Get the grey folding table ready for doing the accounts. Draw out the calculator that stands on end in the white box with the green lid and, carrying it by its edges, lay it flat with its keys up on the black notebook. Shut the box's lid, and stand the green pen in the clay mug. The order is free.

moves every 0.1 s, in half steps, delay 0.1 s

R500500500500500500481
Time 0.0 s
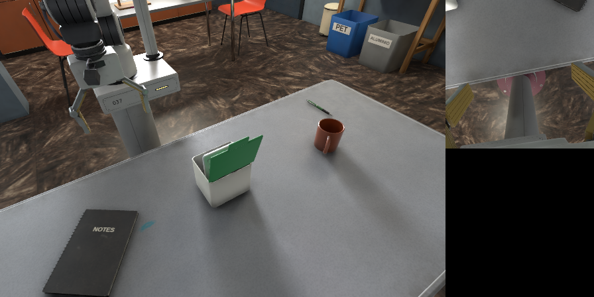C543 R429597385500600500414500449144

R511500498499500498500
R525502494496500498500
R555502487492500495500
R590504479489498493500
R619506472485498491500
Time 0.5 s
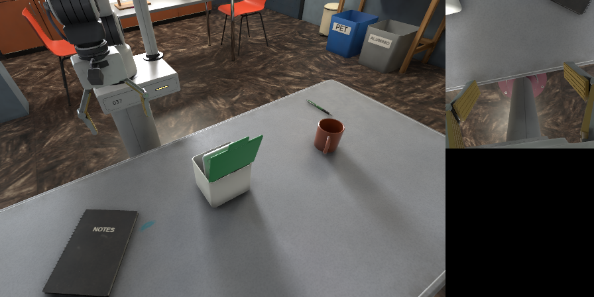C543 R432597384501600498414500449125

R638508468482498490500
R647508467481498488500
R651506466480498487500
R653506465480498487500
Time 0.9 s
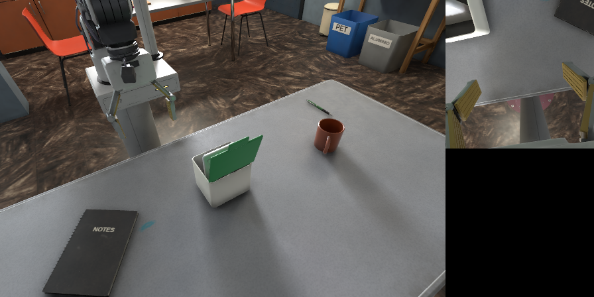C543 R452599379505599490414499448125

R652506464480498487500
R650508465480498487500
R645508468480498487500
R625506473483498487500
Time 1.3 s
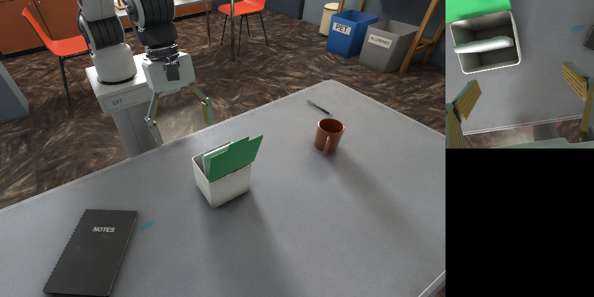C543 R476600374512597479415499447125

R597504477486498490500
R561502485
R532500491
hold
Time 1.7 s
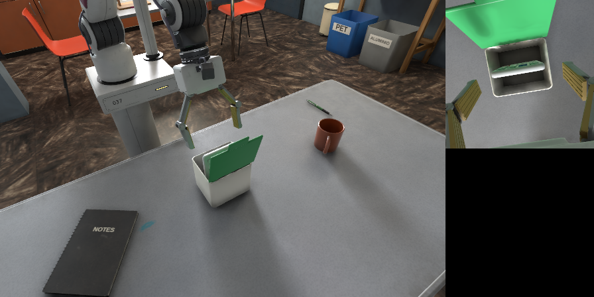C543 R493600370517594472415499447125

hold
R500500500499500498500
hold
hold
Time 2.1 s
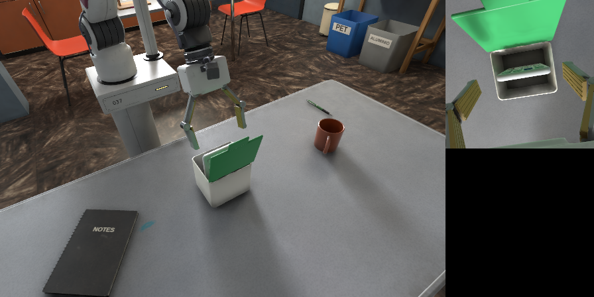C543 R495600370518594471415500447125

hold
R499508498503500501500
R499518498507502503500
R500536496510504505500
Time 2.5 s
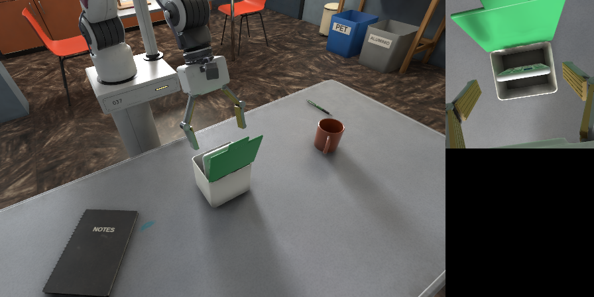C543 R495601370518594472415500447125

R500548493511504507500
R501556490510504508500
R503554489
R503542493
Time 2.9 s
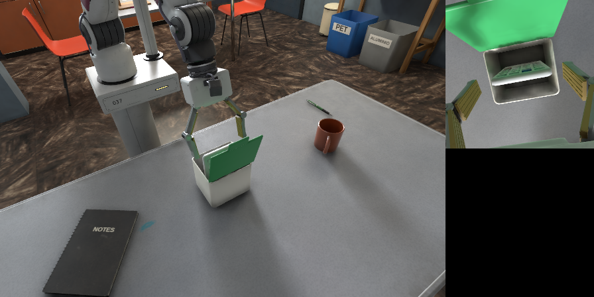C543 R495608369514596477414500449125

R503530493
R502516496
hold
hold
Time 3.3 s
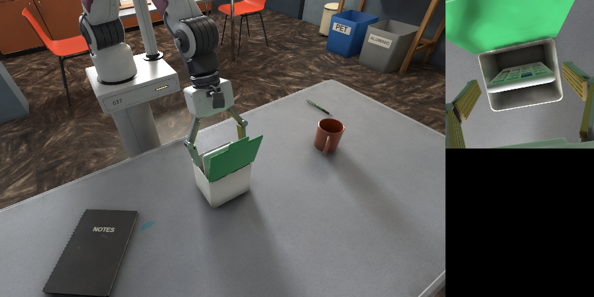C543 R495613368513597477414500449125

R500500500500500500460
R500500500500500500460
R500500500500500500460
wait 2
R500500500500500500460
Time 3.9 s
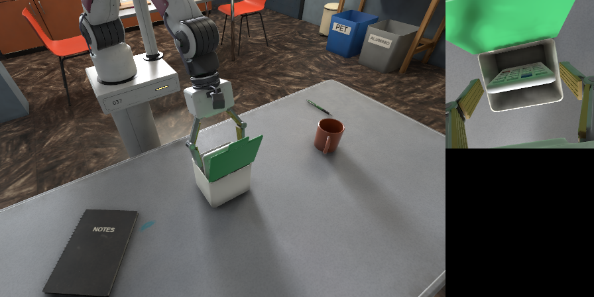C543 R495613368513597477414500449108

R500500500500500500490
R500500500500500500490
R500500500500500500490
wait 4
R499486503499500498500
R497468507496500498500
R493436511491500494500
R490410518486500492500
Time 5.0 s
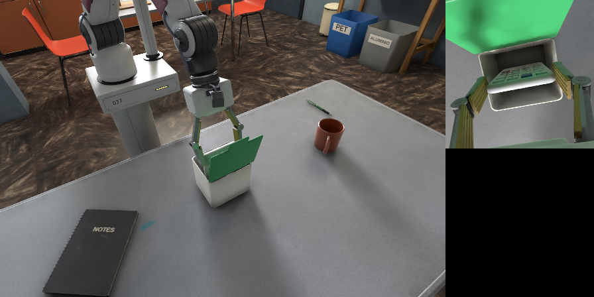C543 R495612368514596477414500449099

R484386524478500488500
R478376528475502487500
R464384518472506489500
R449404501472510494500
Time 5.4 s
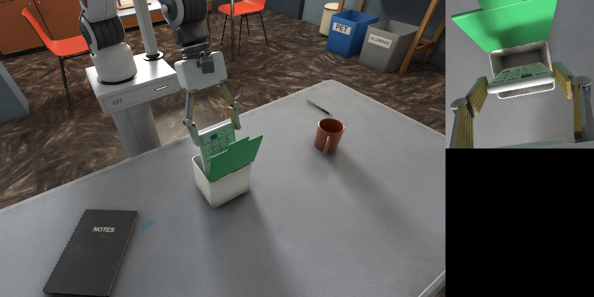C543 R493596371519592467414500449099

R427436475473518498500
R409464449473524505500
R393486431474528507500
R386496420474530507500
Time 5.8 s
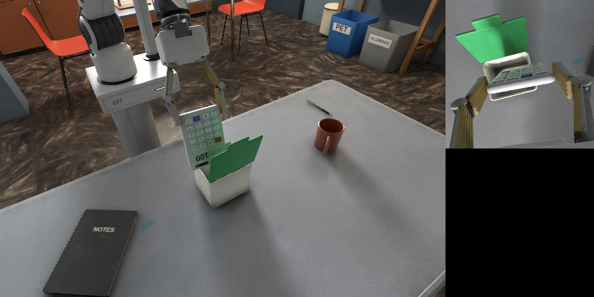C543 R483583369518586452410495457099

R382500418473530505500
R381504416474530504500
R381512416475528502500
R384520417478528499500
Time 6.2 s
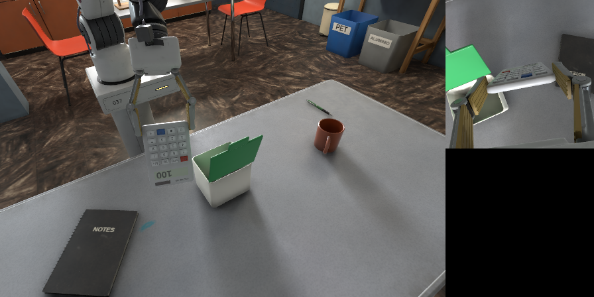C543 R465583356507578438405487473099

R388532419480526498500
R391542420483524496500
R393554421487520494500
R394564422490518492500
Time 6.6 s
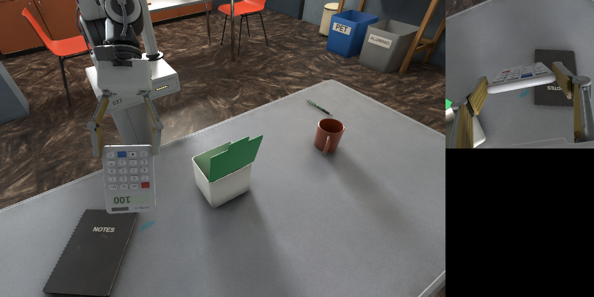C543 R447587343498571430402486488099

R398572425491518489500
R399576426493518488500
R403576429495516484500
R408572433498514485500
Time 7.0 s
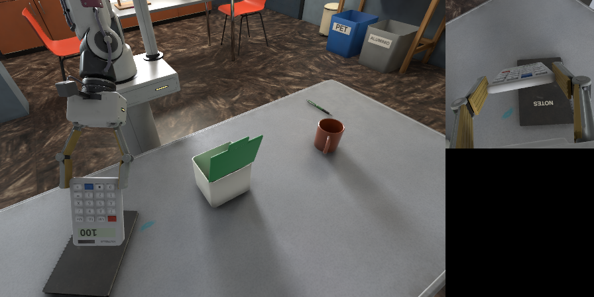C543 R431598330495568427400491499099

R425558445499512487500
R447542460498508489500
R469524477
hold
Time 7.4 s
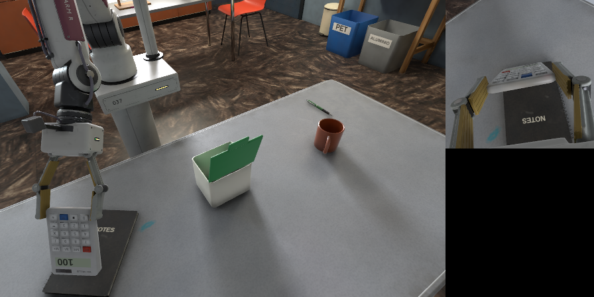C543 R418608321495567426400499505099

hold
hold
hold
R499508503
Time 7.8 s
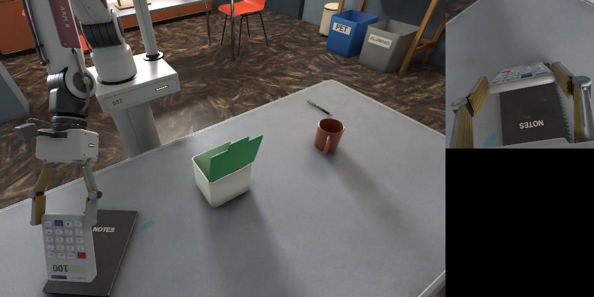C543 R416609319495567426400500506099

R499520506
R499534513503502501500
R499544522504502500500
R501550535513502499500
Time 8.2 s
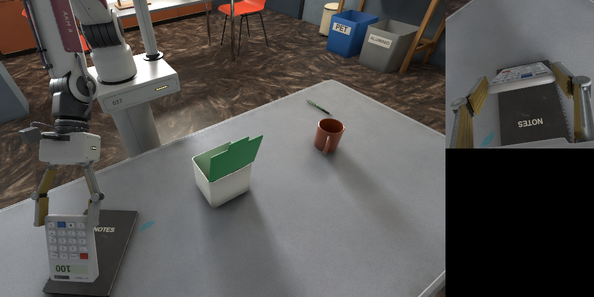C543 R416613320495568426400500507099

R502556548521500499500
R504562554527500497500
R504568552531500497500
R504570547531500497500
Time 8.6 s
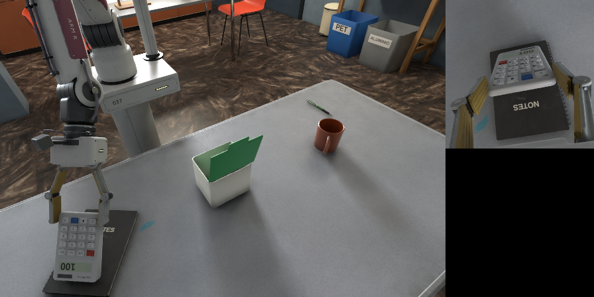C543 R417621328495574433400500507100

R503574538531500497500
R501574532529500498500
R500570523527500497500
R501560516521500499500
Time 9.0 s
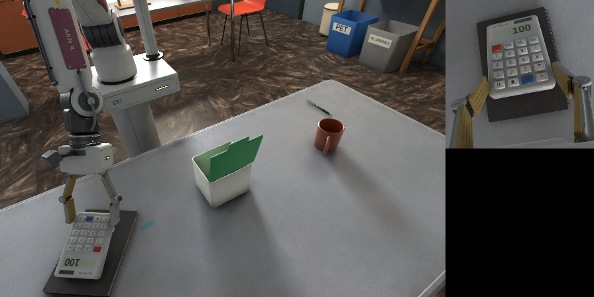C543 R417632334496584446400500507100

R502548511513500499500
R500534507
R500520504504498500522
R500512504502498499500
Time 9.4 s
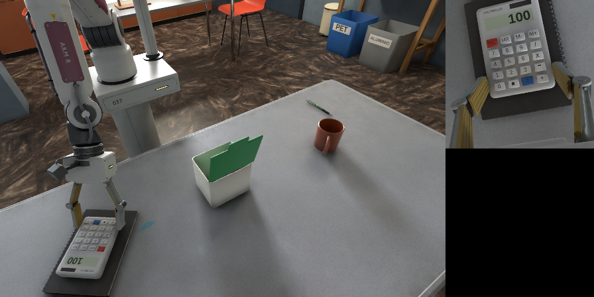C543 R417640335496588452400500507100

hold
R499504503
hold
hold
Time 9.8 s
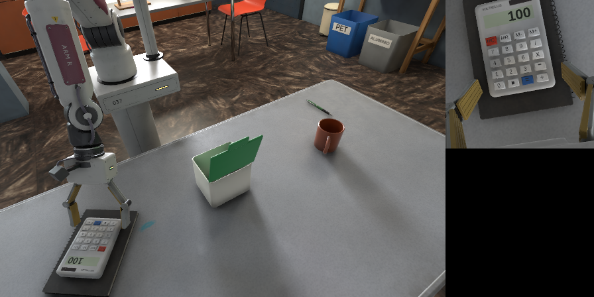C543 R417641335497588453400500507122

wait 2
R501482502498500501500
R502460503494500501460
R511430507490496504460
R524410508486492504460
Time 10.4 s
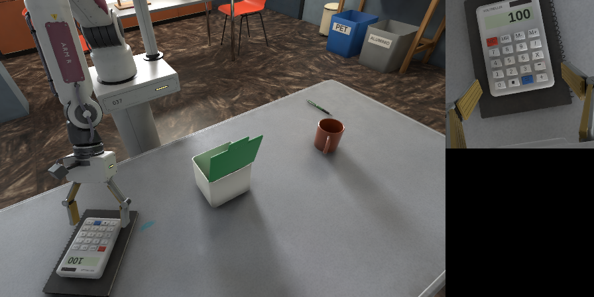C543 R417638336497588452400500507122

R546398509484488508500
R566394508481484512500
R586396510481482514460
R598396509480480517460
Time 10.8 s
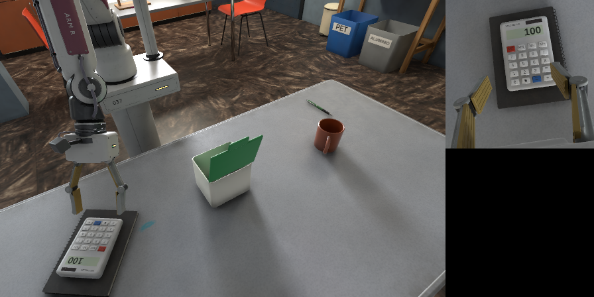C543 R423623337497583445400497501083

R605398509483480518460
R610400509485480517460
R610400509489482516500
R610400509492484514460
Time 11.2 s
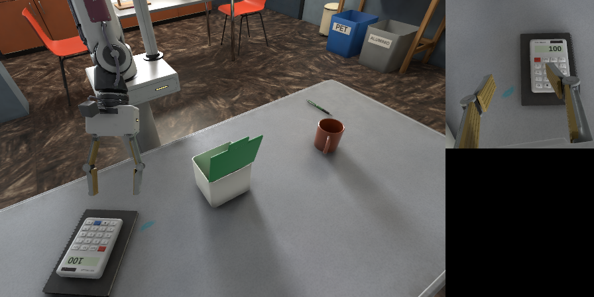C543 R439607338495577436401487491075

R610400509496484512466
R612404510500486507500
R616412512505484504500
R621424512512484500500
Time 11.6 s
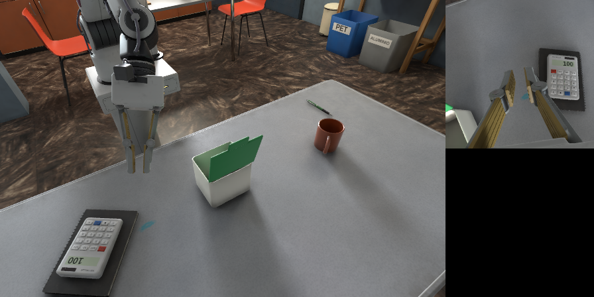C543 R457591340496574433404479483018

R626440513518482498500
R632454514520480494500
R640472516525476491500
R643486517529472489500
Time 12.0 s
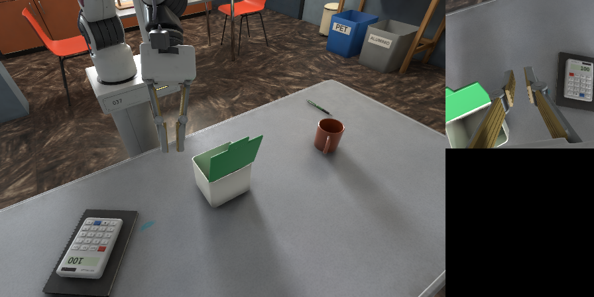C543 R476580342501579438405481474017

R642498515529470486500
R633504516528468485500
R607506513522474486500
R576504509516480488500
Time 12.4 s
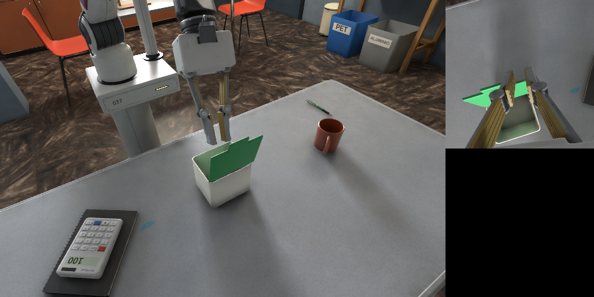C543 R499578345514587453410492457017

R543502504509488492500
R520502502
hold
hold
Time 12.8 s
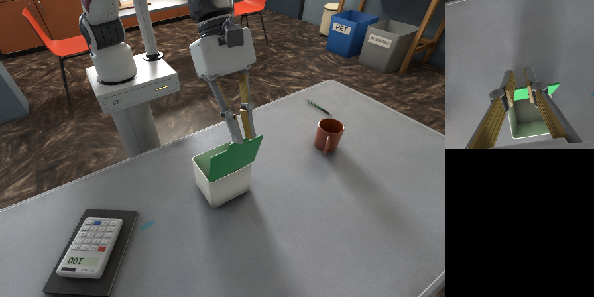C543 R508579346522589460414499449017

R499500498
hold
R501506497
R502520496
R502534496
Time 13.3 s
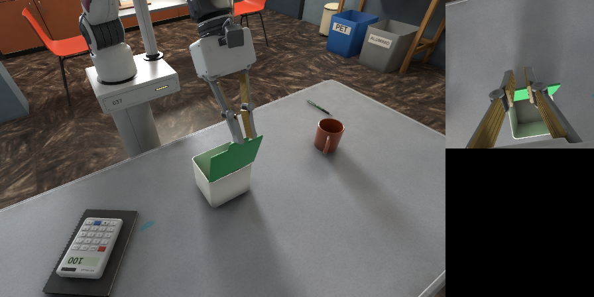C543 R508579346523589461414500449017

R500546500
R491542513
R481528533
R469512555
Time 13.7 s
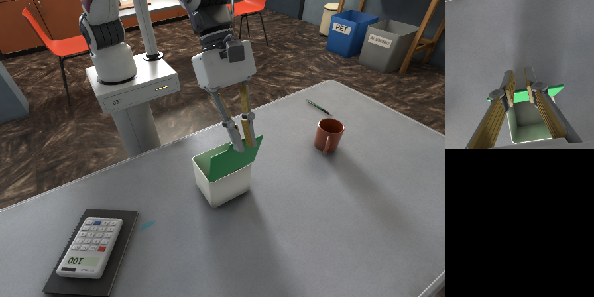C543 R508585346523589461414500449017

R457506574
R451514587
R449518591
R449532589
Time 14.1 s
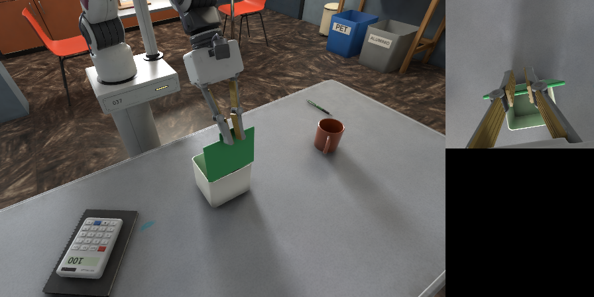C543 R502587356523589460414500449017

R452546585
R455562575
R462576567
R470586554
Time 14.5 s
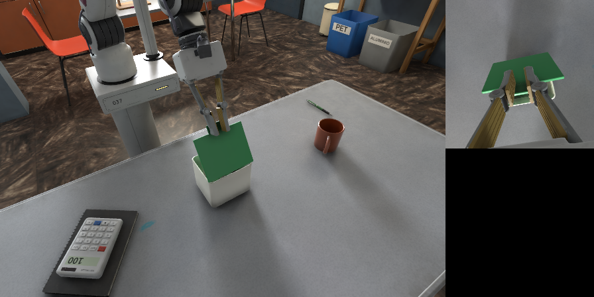C543 R494593369523589460414500449017

R477588543
R485582528
R492568517
R496554509
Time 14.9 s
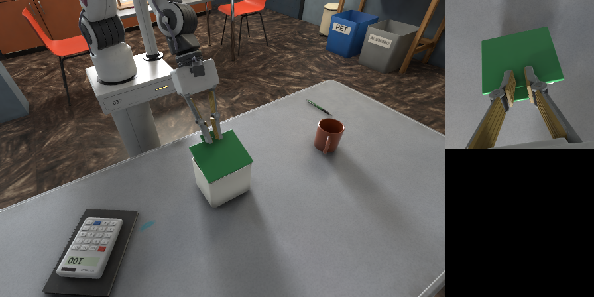C543 R490607377523589460414500449017

R498542504
R499532503
R500522500
R500520500
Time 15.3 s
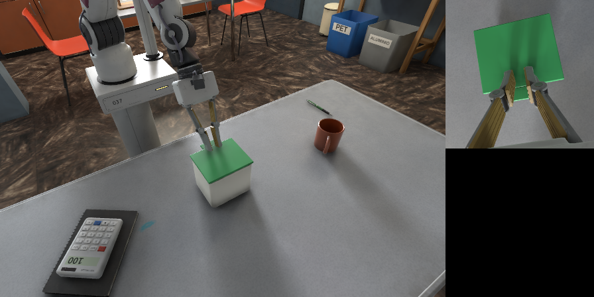C543 R490613378523589460414500449017

hold
hold
R500514500
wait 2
R500500500
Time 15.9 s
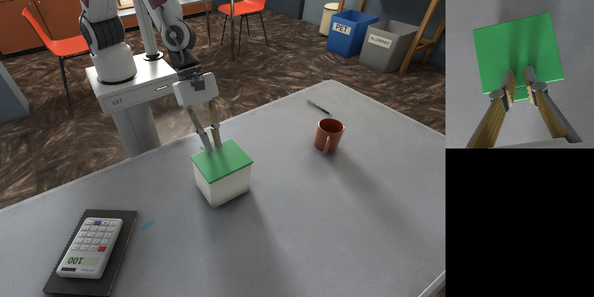C543 R490614378523589460414500449017

R502484503503500501521
R515472516502500499500
R533462534
R556476559498500497500
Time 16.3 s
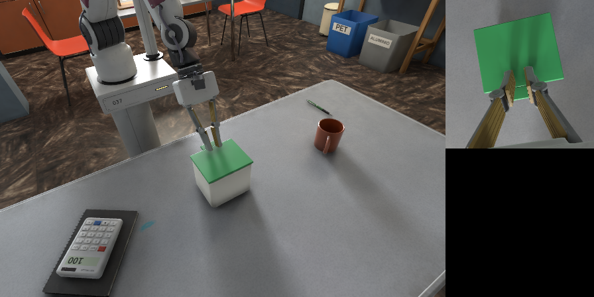C543 R490613378523589461414500449017

R576496580
R591516596498500497500
R598524604497500495500
R599528605
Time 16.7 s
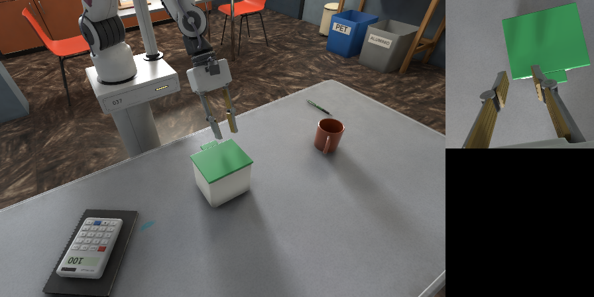C543 R500611389524588460414501449038

R600528607497500495500
R600528607497500495500
R600528607497500495500
R602528606497500495500
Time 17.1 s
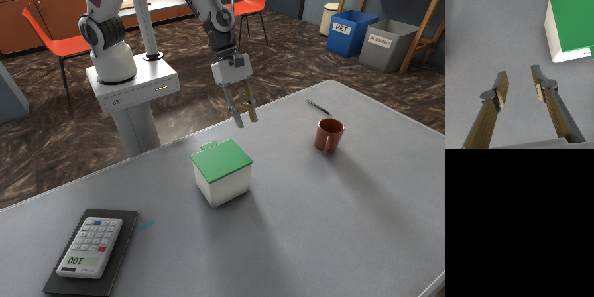C543 R516615406526587458414501450038

R601528604497500495500
R600528607497498495500
R600528607499498494500
R600528607499498494500
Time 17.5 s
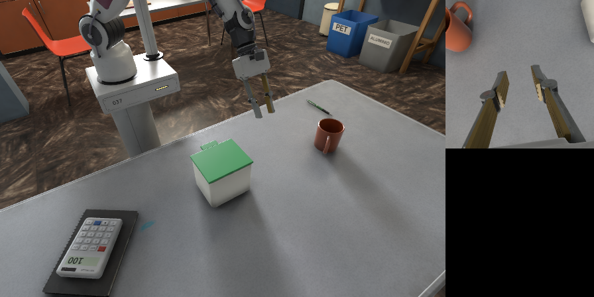C543 R532620423528585456414502450038

R599528605497500495500
R600526607497500495500
R600526607496500493500
R600526607
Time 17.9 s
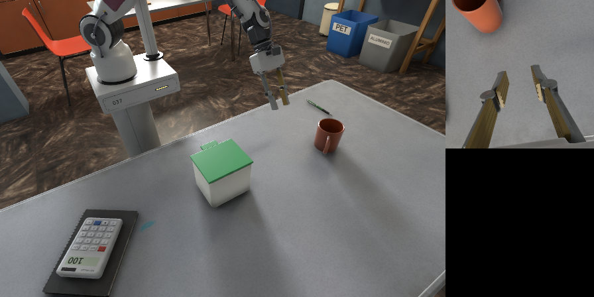C543 R548624441530584455414503450038

R600528607496500493500
R602528606496500493500
R600528607
R597528602496498493500
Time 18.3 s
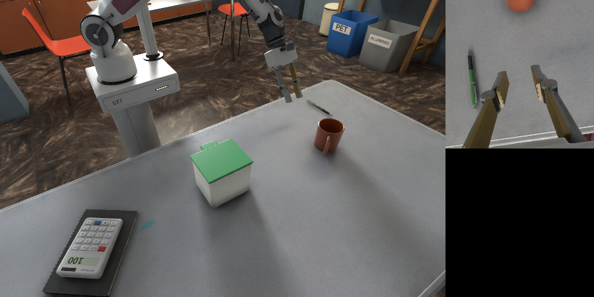C543 R564628458532582452414505450038

R591526596
R573522579499498494500
R553514559
R530508533
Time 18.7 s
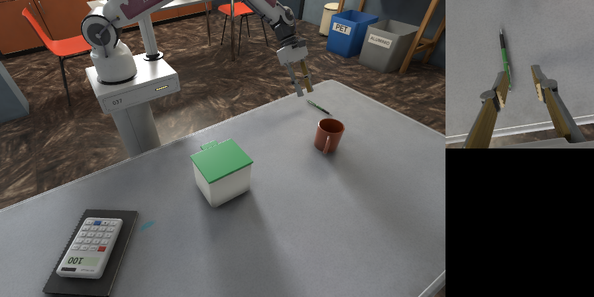C543 R579633473534580451414506450038

hold
R505502504499500498500
hold
hold
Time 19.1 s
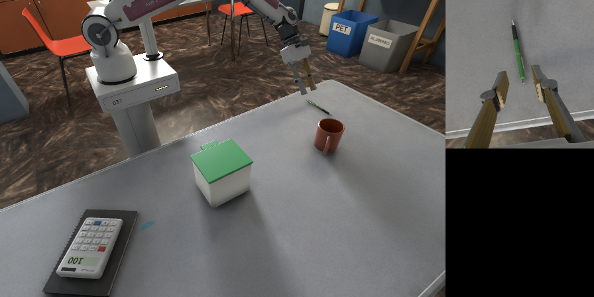C543 R582634478535580451414507449038

hold
R502506496
R506512491
R510526482
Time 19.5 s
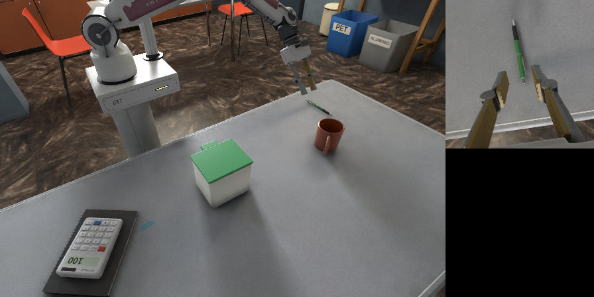C543 R583634478535580451414507449038

R514536477
R516542473
R516540476
R513532480
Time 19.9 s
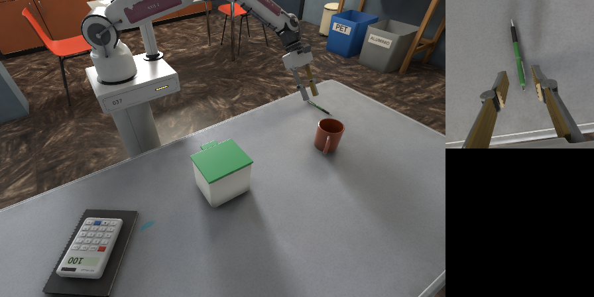C543 R585639474535580451414507450038

R509522485
hold
hold
hold
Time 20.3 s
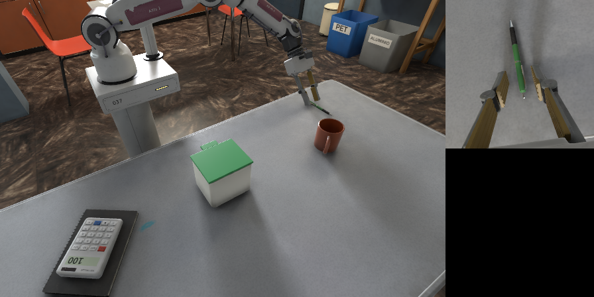C543 R586643472535580451414507449038

R500504500500498500462
hold
hold
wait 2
R502500499
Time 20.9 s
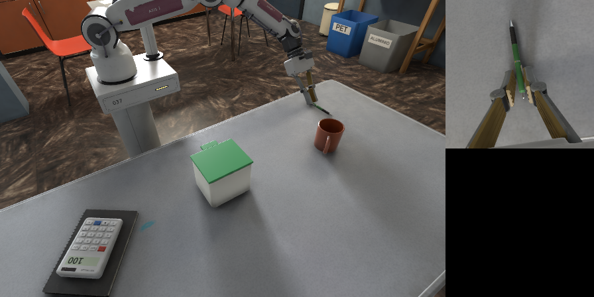C543 R586643472535580451414506449011

hold
hold
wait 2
R500482500503504498500
R499462498510508496500
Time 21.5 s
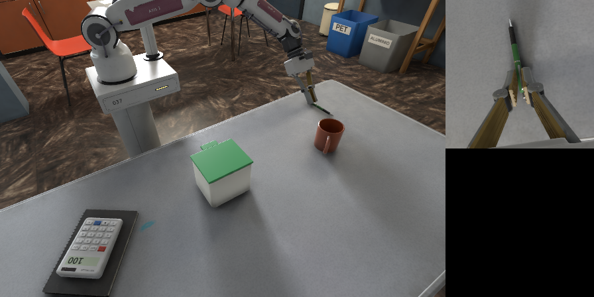C543 R586643472536580451414507449009

R501438490517516494500
R500426481524522492500
R502426470530528488500
R502432461534532486500
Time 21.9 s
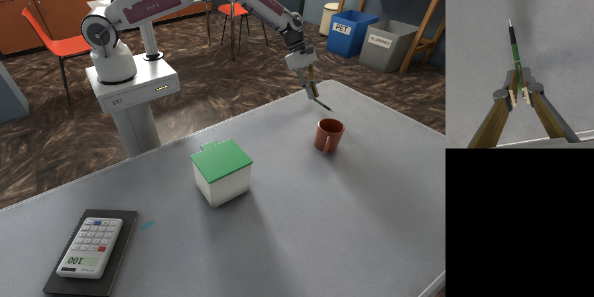C543 R586636470535582455411513456009

R503438453535534485500
R503440453537534484500
R505440452537534484500
R502438451537534484500
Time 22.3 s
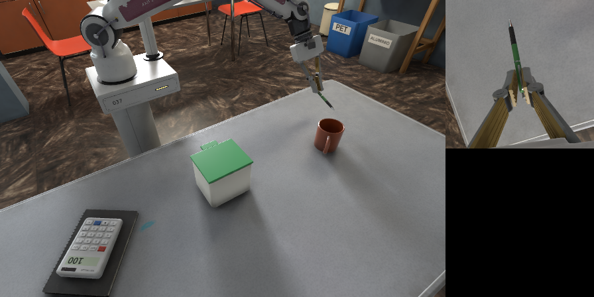C543 R587625464534587465407527476009

R505440452538534485500
R505440452538534485500
R505440452538532485500
R502440451537532484500
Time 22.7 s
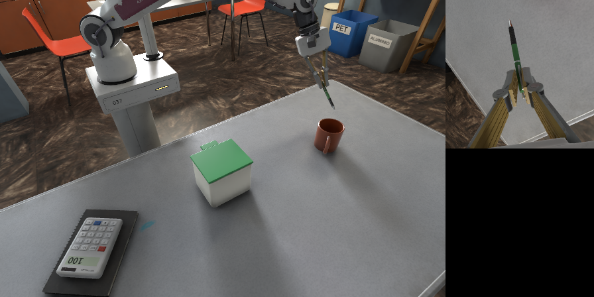C543 R588615456536590477407537501009

R501442450537534484500
R501444450537534484500
R499450446537534484500
R498454444535534485500
